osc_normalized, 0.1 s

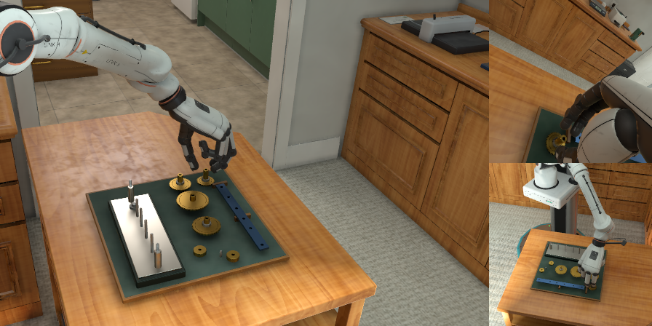R 555 622 74, -1 0 -100, 100 9 -1, 27, tips 22 43 177, 33 90 178, 9 91 178, -14 57 94, -31 56 85. Base. Camera 506 -515 792, 11 84 -53, 99 -9 7

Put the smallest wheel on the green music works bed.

[-0.002, 0.001, -0.015, 0.000, 0.000, 0.000, 0.61, 0.000, 0.000, 0.000, 0.000, 0.000, 0.000, 0.000, 0.000, 0.000, 0.000, 0.000, 0.000, 0.000, 0.000, 0.000, 0.000, 0.000, 0.000]
